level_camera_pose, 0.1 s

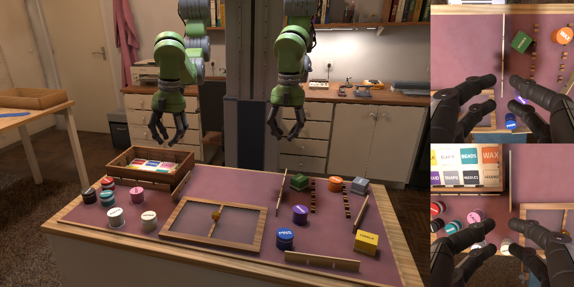R -150 332 803, -12 99 3, 95 12 -28, 15, tips 18 -16 146, 18 15 146, -18 15 146, -18 -15 146. L 196 331 809, 0 100 0, 95 0 -33, 15, tips 18 16 147, 18 -15 147, -18 -15 147, -18 15 147. Base. Camera 1374, -1 40 92, 100 3 0
R462583451488599503595512472015t500500500i500500500m500500500r500500500 L549583452500600500595500467015t500500500i500500500m500500500r500500500 B500500500

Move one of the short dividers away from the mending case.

R462589451488599503595512472015 L549589452500600500595500467015
